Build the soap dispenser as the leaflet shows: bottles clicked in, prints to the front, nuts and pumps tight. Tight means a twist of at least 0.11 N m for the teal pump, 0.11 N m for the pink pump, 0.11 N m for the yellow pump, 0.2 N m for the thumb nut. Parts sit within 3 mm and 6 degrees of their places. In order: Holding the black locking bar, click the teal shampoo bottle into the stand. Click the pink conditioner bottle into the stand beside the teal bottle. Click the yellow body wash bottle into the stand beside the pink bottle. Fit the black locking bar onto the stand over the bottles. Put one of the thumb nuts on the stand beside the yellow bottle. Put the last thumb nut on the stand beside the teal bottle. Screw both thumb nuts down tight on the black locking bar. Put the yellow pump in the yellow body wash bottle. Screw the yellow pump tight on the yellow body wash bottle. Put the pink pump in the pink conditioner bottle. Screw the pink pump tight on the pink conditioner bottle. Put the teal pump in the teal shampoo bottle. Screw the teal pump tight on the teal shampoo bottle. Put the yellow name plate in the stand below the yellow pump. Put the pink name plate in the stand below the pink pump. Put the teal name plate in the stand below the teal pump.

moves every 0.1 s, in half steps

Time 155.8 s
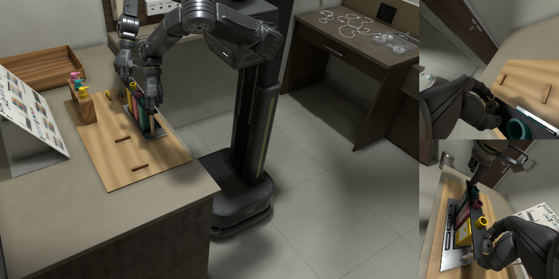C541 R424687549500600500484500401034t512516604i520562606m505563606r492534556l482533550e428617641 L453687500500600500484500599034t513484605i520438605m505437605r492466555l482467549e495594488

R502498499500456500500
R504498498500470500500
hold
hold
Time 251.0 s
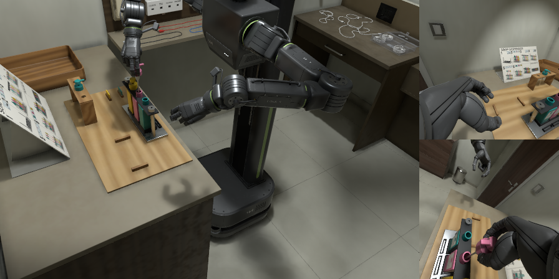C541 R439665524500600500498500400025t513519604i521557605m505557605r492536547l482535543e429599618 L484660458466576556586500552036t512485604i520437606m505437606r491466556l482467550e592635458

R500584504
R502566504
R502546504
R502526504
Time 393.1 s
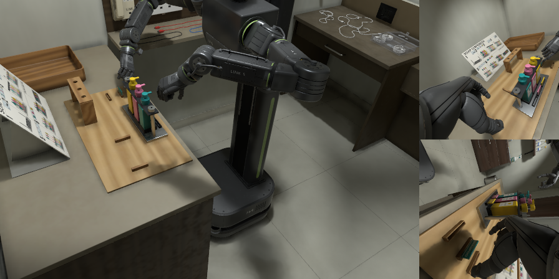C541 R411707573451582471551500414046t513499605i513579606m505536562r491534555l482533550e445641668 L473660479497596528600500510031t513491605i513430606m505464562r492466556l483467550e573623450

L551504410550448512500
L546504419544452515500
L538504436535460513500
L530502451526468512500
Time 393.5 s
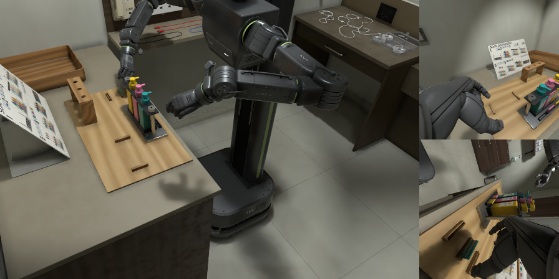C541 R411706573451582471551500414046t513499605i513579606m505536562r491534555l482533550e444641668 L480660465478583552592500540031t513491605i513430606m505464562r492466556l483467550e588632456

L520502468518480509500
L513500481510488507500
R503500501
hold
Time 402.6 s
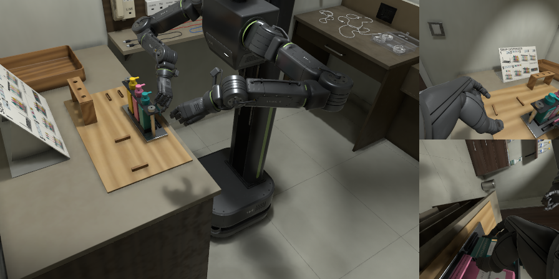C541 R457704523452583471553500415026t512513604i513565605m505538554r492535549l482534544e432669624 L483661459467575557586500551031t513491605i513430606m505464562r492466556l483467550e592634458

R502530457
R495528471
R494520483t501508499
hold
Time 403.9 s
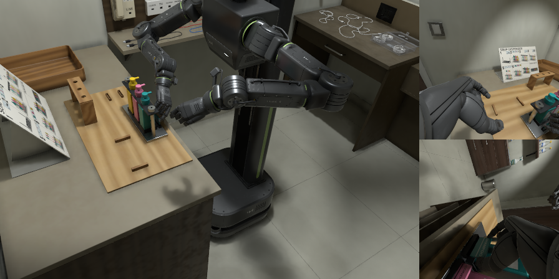C541 R456709518452583470553500415026t513513604i513565605m505538554r492535549l482534544e434672618 L483661459467575557586500551031t513491605i513430606m505464562r492466556l483467550e592634458

hold
hold
R502502504496500502500
R503506505495500503500
R503510505
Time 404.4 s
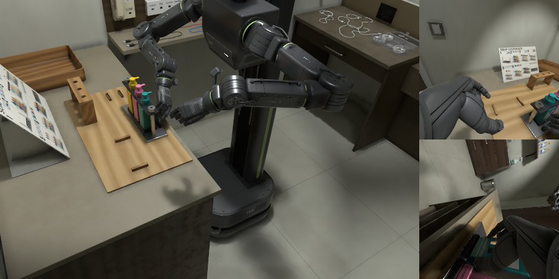C541 R456710518451582468553499415026t513513604i513565605m505538554r492535549l482534544e434673619 L483661459467575557586500551031t513491605i513430606m505464562r492466556l483467550e592634458

R502512504
R501512502
R501512502
R501512502
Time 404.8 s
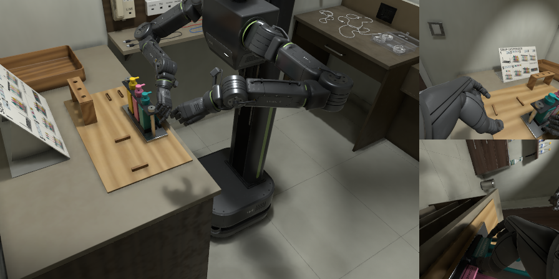C541 R456712518451581468553499415026t513513604i513565605m505538554r492535549l482534544e435674619 L483661459467575557586500551031t513491605i513430606m505464562r492466556l483467550e592634458

R501510502
R501506502e496496497
hold
hold
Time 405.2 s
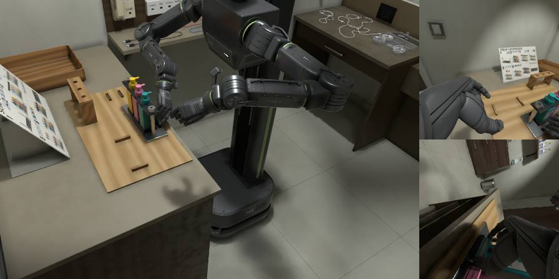C541 R456713518451581468553499415026t513513604i513565605m505538554r492535549l482534544e435674619 L483661459467575557586500551031t513491605i513430606m505464562r492466556l483467550e592634458

hold
R502500504t501506500i500494500
R502502504t500502500i500498500
R501500502t500499500i500501500
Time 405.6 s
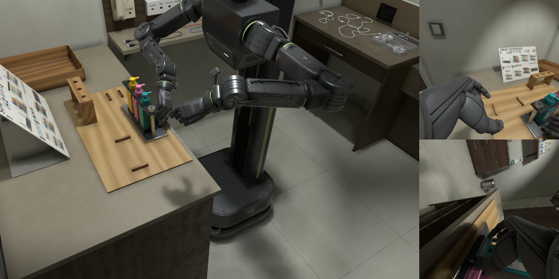C541 R456713518451581468553499415027t513513604i512566606m505538554r492535549l482534544e435674619 L483660459467575557586500551031t513491605i513430606m505464562r492466556l483467550e592634458

Rt500499500
Rt500498500i500502500
R502496504t500497500i500502500
R505482506i500502500
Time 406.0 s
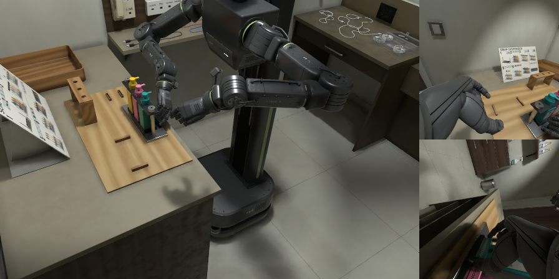C541 R456713518451581468553499415029t512511604i512568606m505538554r492535549l482534544e435674619 L483661459467575557586500551031t513491605i513430606m505464562r492466556l483467550e592634458

R509464509m500500501r500500501l500500501
R514436516m500499503
R516414524503504496500m500500505r500499504l500500502
R508396536505512491500m500500505r500499504l500500503
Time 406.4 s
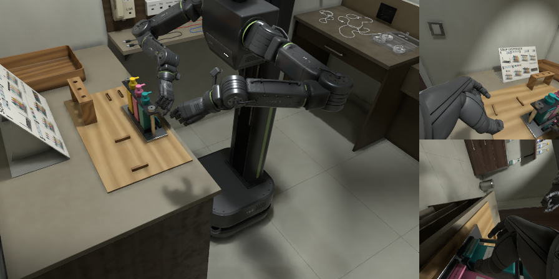C541 R458704520452582469553498415031t512509604i513569605m505537557r492535550l482534545e433671619 L483661459467575557586500551031t513491605i513430606m505464562r492466556l483467550e592634458

R495390551508522485500m500500505r500499504l501499504
R476392566512534474500r500500503e471436527
R460398579515544466500l500500501e466408545
R441410587515552457500m500500501r500500502l500500501e471390569
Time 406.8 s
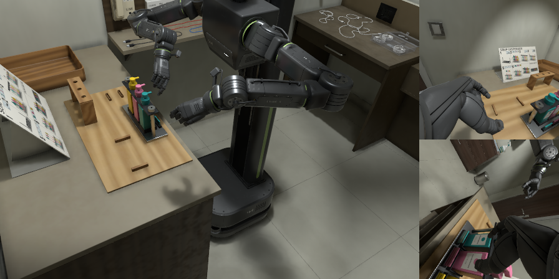C541 R455686530458589481537498407031t512509604i513569605m505537562r492534554l482533549e428660623 L483661459467575557586500551031t513491605i513430606m505464562r492466556l483467550e592634458

R431420592513558452500e485394591
R421432595509562449500
R417440596506562446500l500499501
R413450596501562446500
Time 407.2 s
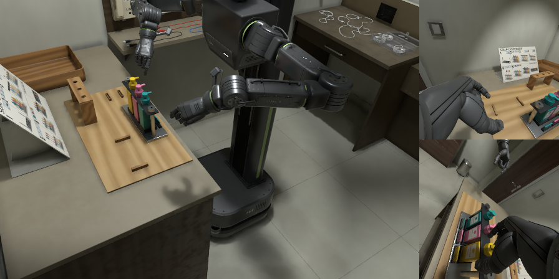C541 R443674546483598498503498400031t512509604i513569605m505537562r492534556l482533550e428645641 L483661459467575557586500551031t513491605i513430606m505464562r492466556l483467550e592634458

R411456597495562447500
R409462598491564449500
R412464599485564450500
R412466599482562451500
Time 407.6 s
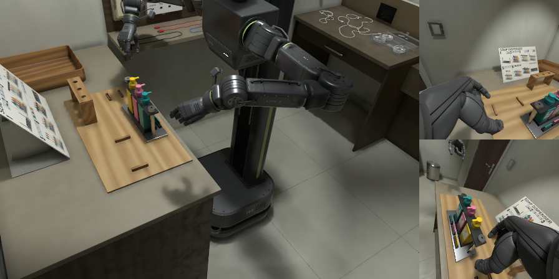C541 R427667565517598491461499408031t512509604i513569605m505537562r492534556l482533550e438639661 L483660459467575557586500551031t513491605i513430606m505464562r492466556l483467550e592634458

R412466599476562454500
R414468600473560457500
R418472598471558461500
R427478589471554467500
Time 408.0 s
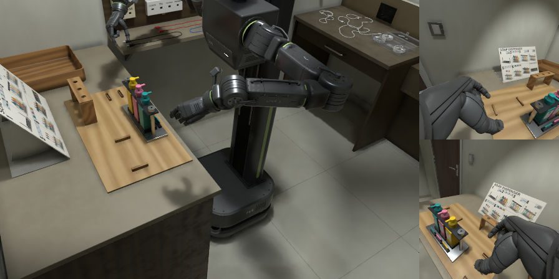C541 R415662579533590470434499425031t512509604i513569605m505537562r492534556l482533550e451632675 L483660459467575557586500551031t513491605i513430606m505464562r492466556l483467550e592634458

R435482579472548473500
R450488563475538481500
R461494549480530485500
R475502532487520491500
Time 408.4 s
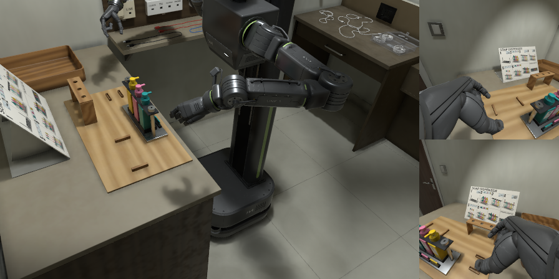C541 R405659590534578448417499444031t512509604i513569605m505537562r492534556l482533550e460627681 L483660459467575557586500551031t513491605i513430606m505464562r492466556l483467550e592634458

R487508519493512494500
hold
hold
hold
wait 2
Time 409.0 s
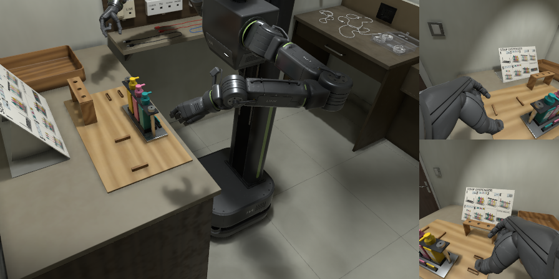C541 R403660592534576444414500448031t512509604i513569605m505537562r492534556l482533550e461626682 L483660459467575557586500551031t513491605i513430606m505464562r492466556l483467550e592634458

hold
R504500498
hold
hold
hold
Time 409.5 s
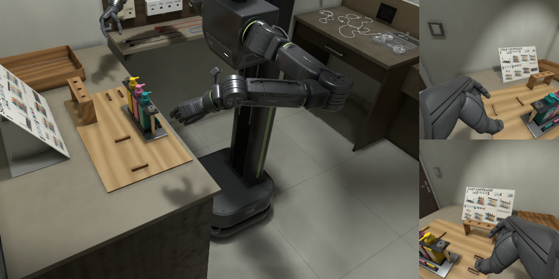C541 R403660592534576444414500448031t512509604i513569605m505537562r492534556l482533550e461626682 L483660459467575557586500551031t513491605i513430606m505464562r492466556l483467550e592634458

hold
hold
hold
hold
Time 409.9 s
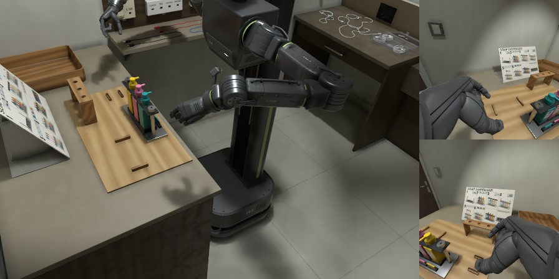C541 R403660592534576444414500448031t512509604i513569605m505537562r492534556l482533550e461626682 L483660459467575557586500551031t513491605i513430606m505464562r492466556l483467550e592634458

hold
hold
hold
hold
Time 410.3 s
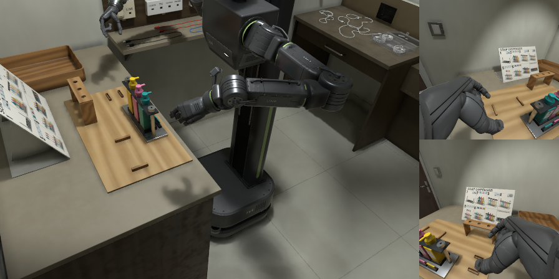C541 R403660592534576444414500448031t512509604i513569605m505537562r492534556l482533550e461626682 L483660459467575557586500551031t513491605i513430606m505464562r492466556l483467550e592634458

done
